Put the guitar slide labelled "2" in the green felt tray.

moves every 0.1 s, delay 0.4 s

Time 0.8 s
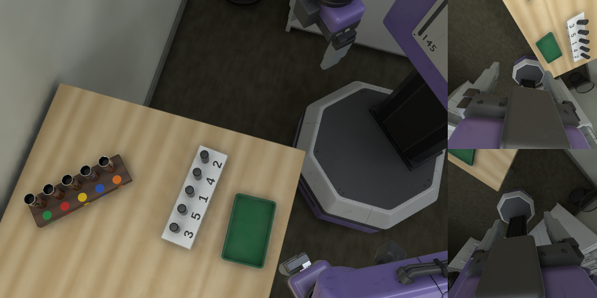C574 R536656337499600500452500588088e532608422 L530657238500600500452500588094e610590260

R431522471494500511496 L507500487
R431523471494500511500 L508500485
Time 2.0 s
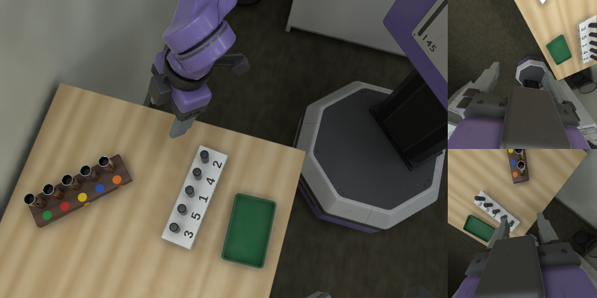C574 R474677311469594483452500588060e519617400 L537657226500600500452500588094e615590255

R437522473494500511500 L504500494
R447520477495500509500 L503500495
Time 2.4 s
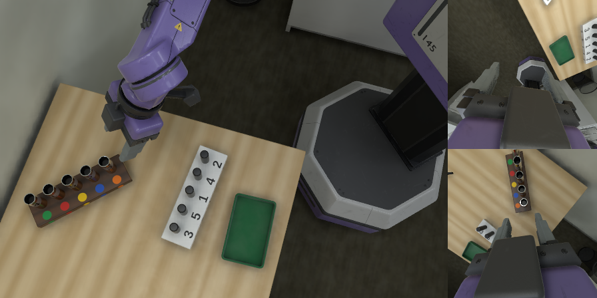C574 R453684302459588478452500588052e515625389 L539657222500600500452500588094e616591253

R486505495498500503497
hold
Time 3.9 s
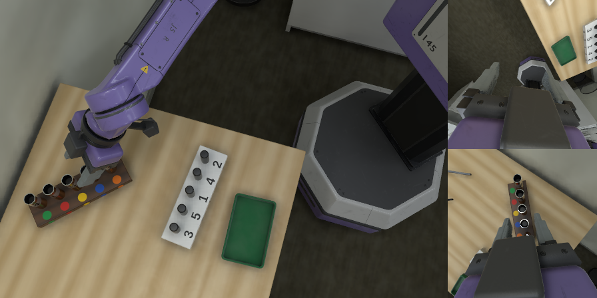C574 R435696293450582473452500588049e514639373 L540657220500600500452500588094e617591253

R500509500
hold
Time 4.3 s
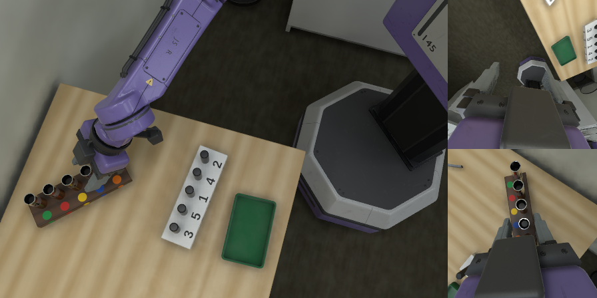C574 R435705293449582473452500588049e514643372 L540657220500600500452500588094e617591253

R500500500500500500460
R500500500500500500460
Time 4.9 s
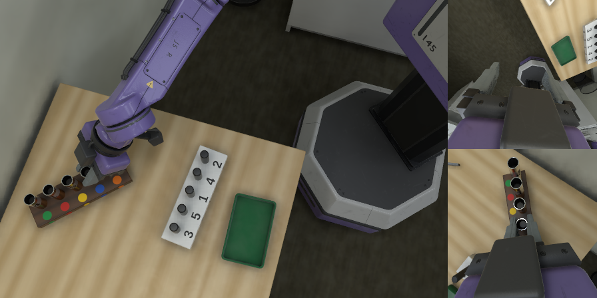C574 R435706293449582473452500588021e514645372 L540657220500600500452500588094e617591253

R500489500
R500477500
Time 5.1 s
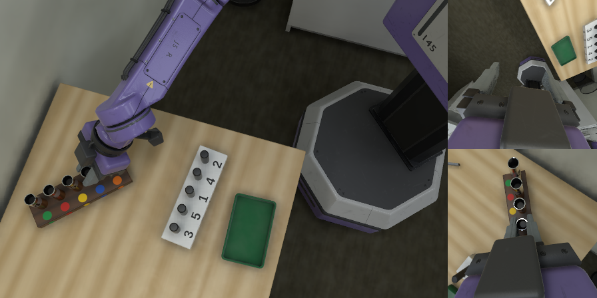C574 R435706293449582473452500588021e514645372 L540657220500600500452500588094e617591253

R500461500
R503451500
R515448495
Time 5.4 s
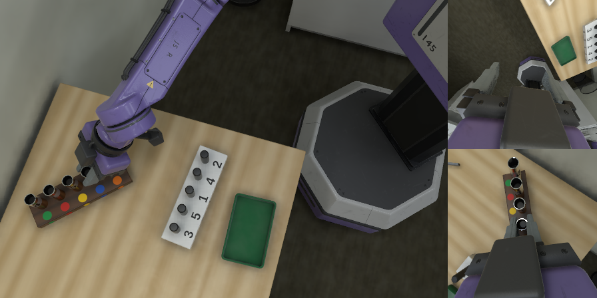C574 R435706293449582473452500588021e514645372 L540657220500600500452500588094e617591253

R531452490
R550466484
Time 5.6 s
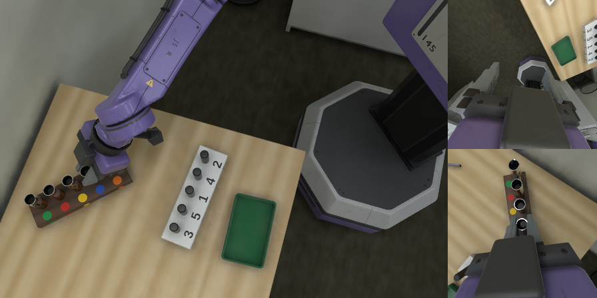C574 R435704293449582473452500588021e514643372 L540657220500600500452500588094e617591253

R562480480
R570492478500500499500
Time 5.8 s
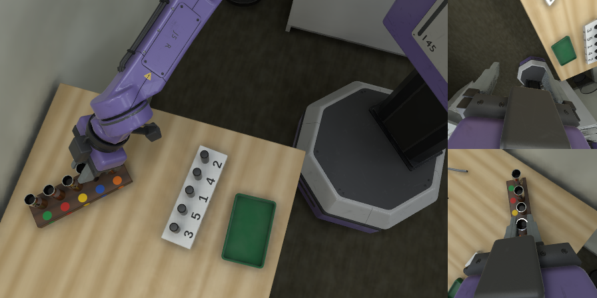C574 R435697293449582473452500588021e514640373 L540657220500600500452500588094e617591253

R572498476
R573500476
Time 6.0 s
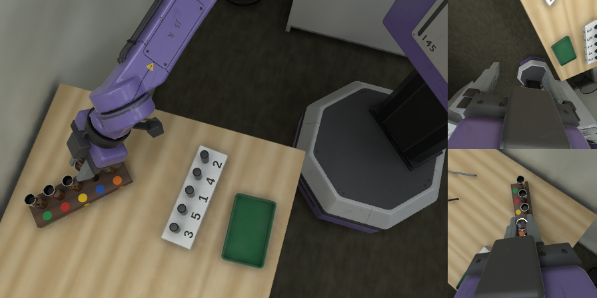C574 R438689291449581473452500588021e515635375 L540657220500600500452500588094e617591253

R574501476
R574501476
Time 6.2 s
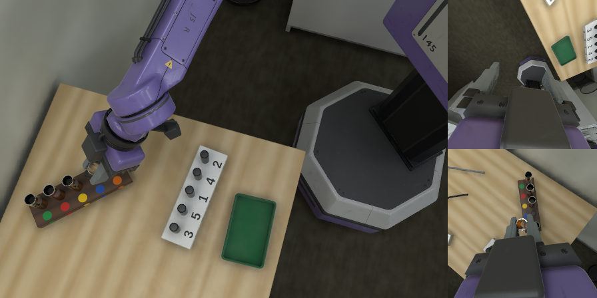C574 R447684288449581473452500588021e516629377 L540657220500600500452500588094e617591253

R574501476
R573503477
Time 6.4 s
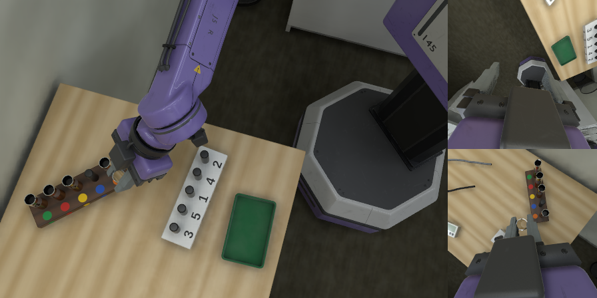C574 R459683285449581472452500588021e517625377 L540657220500600500452500588094e617591253

R572507477e513492476
R568519478
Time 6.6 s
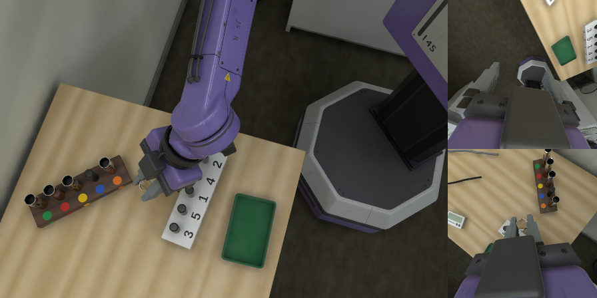C574 R470684281449582472453500588021e519622376 L540657220500600500452500588094e617591253

R561532480
R546544485
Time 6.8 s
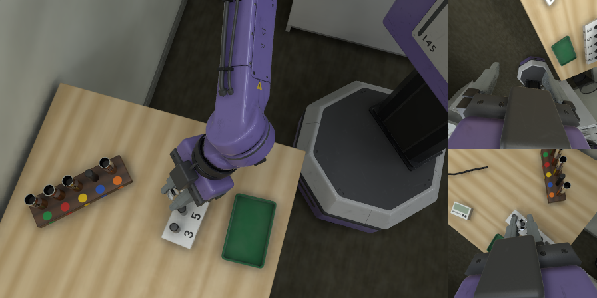C574 R482684277449582472452500588021e521619373 L540657220500600500452500588094e617591253

R531549490
R517544495
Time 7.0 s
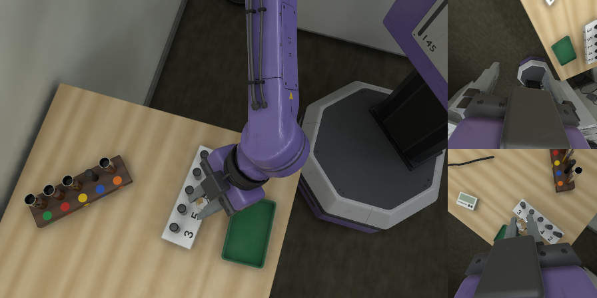C574 R494684273449582473453500588021e523617369 L540657220500600500452500588094e617591253

R508534498
R503520499
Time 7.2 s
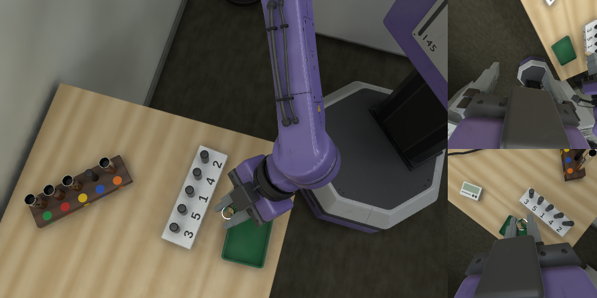C574 R504688270449582473453500588021e525618365 L540657220500600500452500588094e617591253

hold
hold
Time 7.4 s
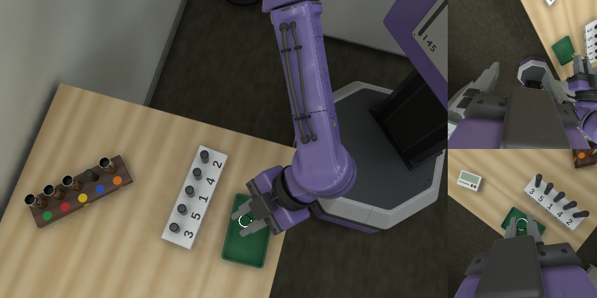C574 R510696268449582473453500588021e526621360 L540657220500600500452500588094e617591253

hold
hold
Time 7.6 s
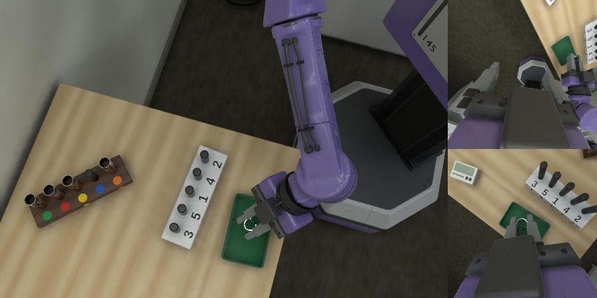C574 R512703267449582473453500588021e526623358 L540657220500600500452500588094e617591253

R500506501
R500512501
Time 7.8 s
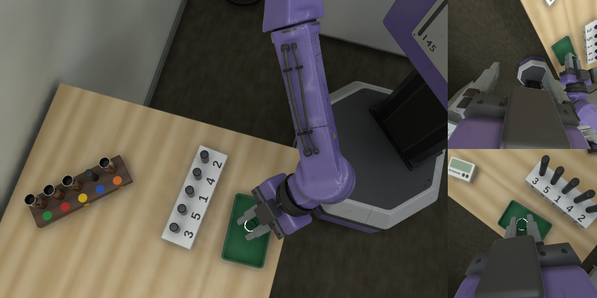C574 R512705267450582473452500588021e526625357 L540657220500600500452500588094e617591253

R501515500
R501514500
R500510500
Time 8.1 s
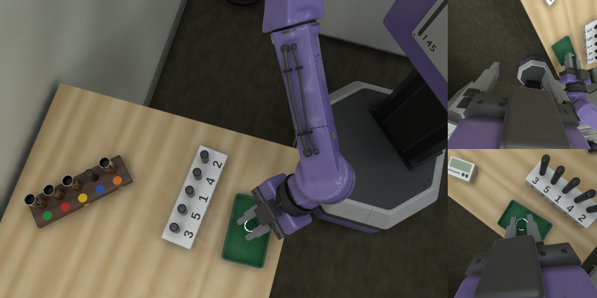C574 R512705267450582473452500588021e526625357 L540657220500600500452500588094e617591253

R500507500
hold
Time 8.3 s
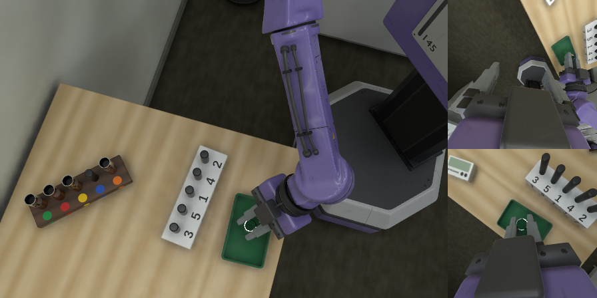C574 R512707267450582473452500588021e525625357 L540657220500600500452500588094e617591253

hold
hold
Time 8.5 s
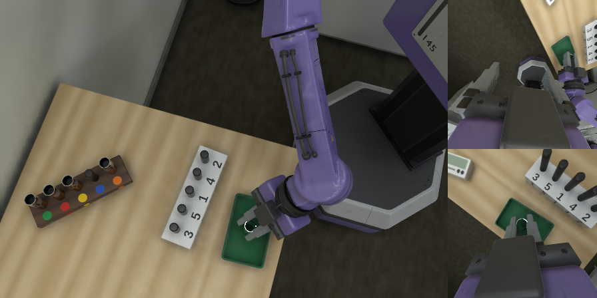C574 R512709267450582473452500588021e525627356 L540657220500600500452500588094e617591253

R500501500500500499519
hold
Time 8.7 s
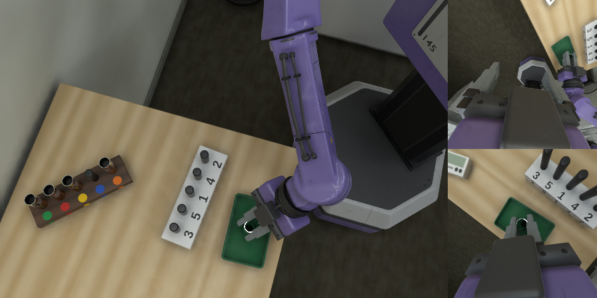C574 R512710267450582473452500588021e525627356 L540657220500600500452500588094e617591253

hold
hold
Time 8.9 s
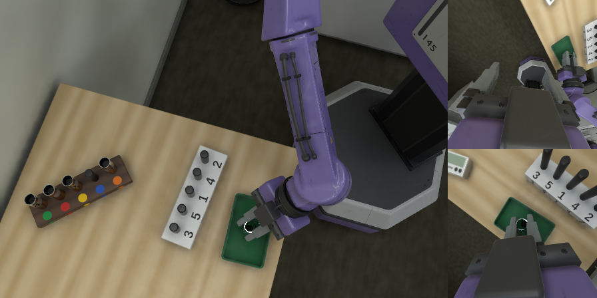C574 R512711267449582472452500588021e525627356 L540657220500600500452500588094e617591253

R500498501500500500512
R500491501
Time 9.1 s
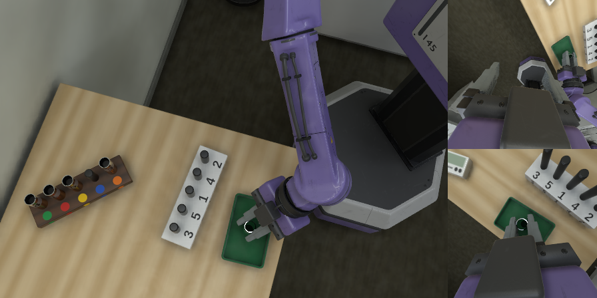C574 R512711267449582472452500588038e525628356 L540657220500600500452500588094e617591253

R500481500500500500513
R500464500
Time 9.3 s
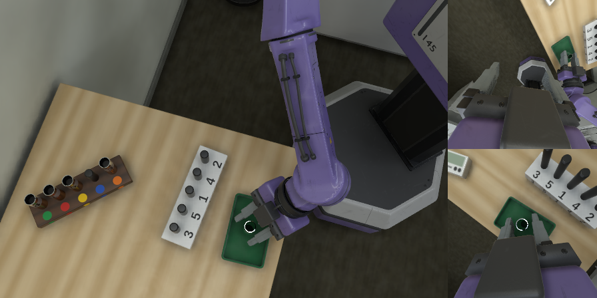C574 R512711267450582472452501588040e525628356 L540657220500600500452500588094e617591253

R500450500500500500511
R500442500
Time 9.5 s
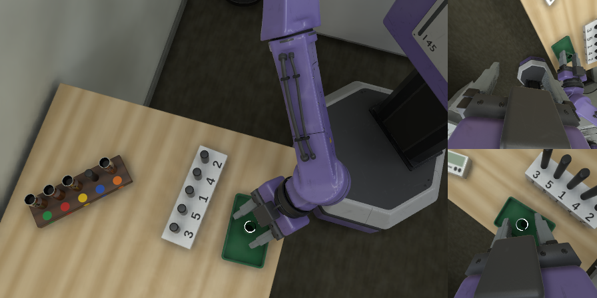C574 R512711267450582472452501588052e525628356 L540657220500600500452500588094e617591253

R499443500501500500504
R500453500
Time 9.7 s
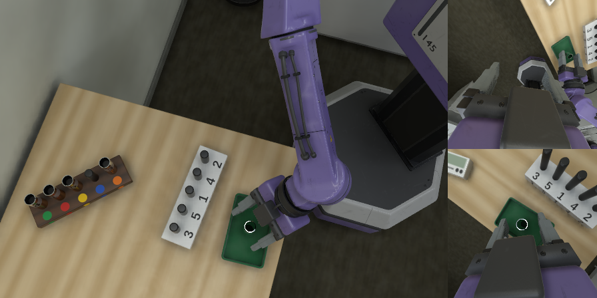C574 R512709267450582472452501588065e525626356 L540657220500600500452500588094e617591253

R500466500
R500481500500500500500
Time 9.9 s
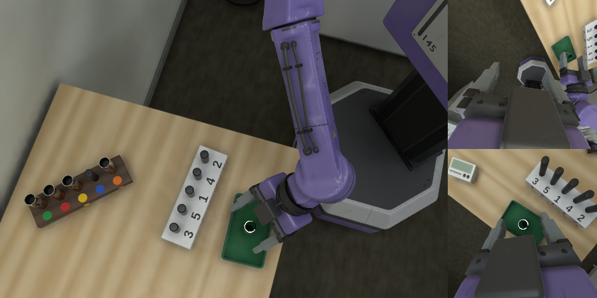C574 R512702267450582472452501588076e526623358 L540657220500600500452500588094e617591253

hold
hold
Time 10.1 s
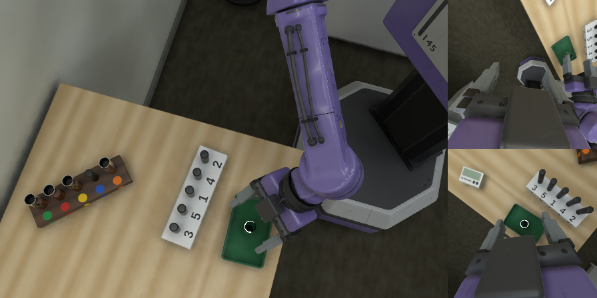C574 R512692267450582472452500588080e527618360 L540657220500600500452500588094e617591253

hold
hold
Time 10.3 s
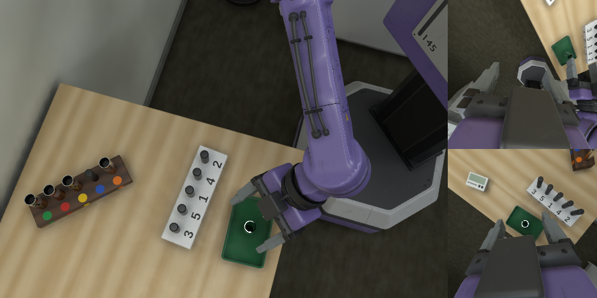C574 R512686267450582473452500588080e528615362 L540657220500600500452500588094e617591253

hold
hold
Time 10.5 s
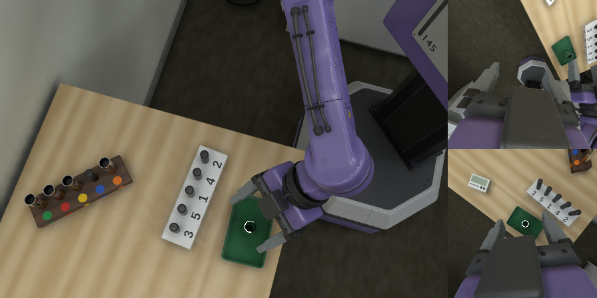C574 R512684267450582473452500588080e528615362 L540657220500600500452500588094e617591253

hold
hold
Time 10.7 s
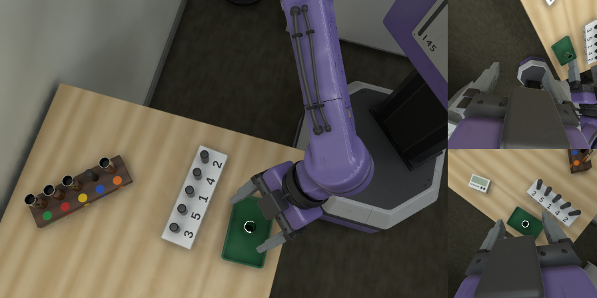C574 R512684267450582473452500588080e528615362 L540657220500600500452500588094e617591253

hold
hold
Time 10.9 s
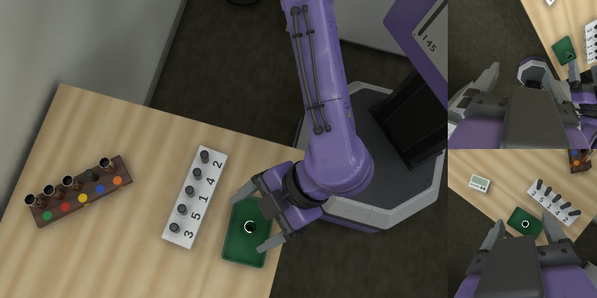C574 R512683267450582473452500588080e528614362 L540657220500600500452500588094e617591253

hold
hold
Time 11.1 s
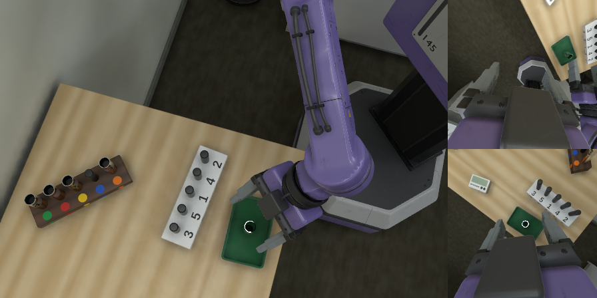C574 R512683267450582473452500588080e528615362 L540657220500600500452500588094e617591253

hold
hold
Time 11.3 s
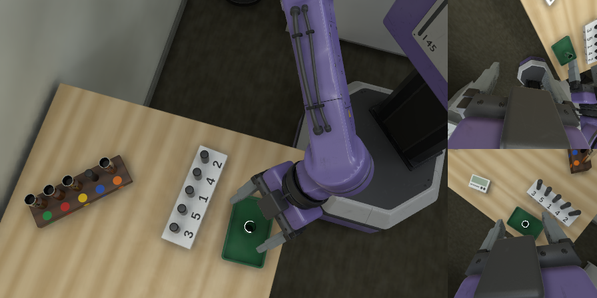C574 R512684267450582473452500588080e528615362 L540657220500600500452500588094e617591253

done
